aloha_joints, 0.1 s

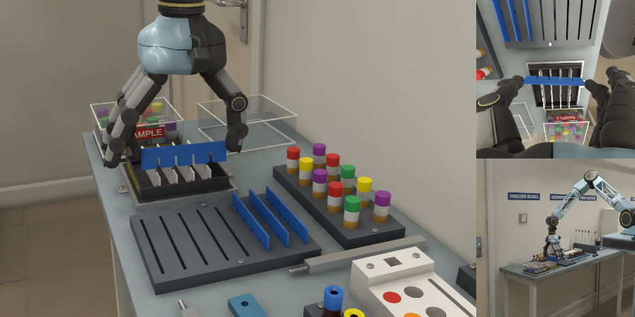R joints 22 53 45 112 -57 42 -114, 646 135 85, -2 0 -100, -99 12 2, 118, tips 0 -73 176, 30 100 174, 0 68 178, -30 100 174. Torso joints 591. Camera 439 -536 370, 36 84 -41, 92 -39 1
[0.382, 0.917, 0.790, 1.958, -0.987, 0.738, -1.992, 0.77, 0.000, -0.073, 0.176, 0.030, 0.100, 0.174, 0.000, 0.068, 0.178, -0.030, 0.100, 0.174, 0.591]

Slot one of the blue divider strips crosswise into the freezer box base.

[0.375, 0.931, 0.813, 1.953, -1.008, 0.758, -2.028, 0.68, 0.000, -0.067, 0.176, 0.030, 0.100, 0.174, 0.000, 0.059, 0.179, -0.030, 0.100, 0.174, 0.591]
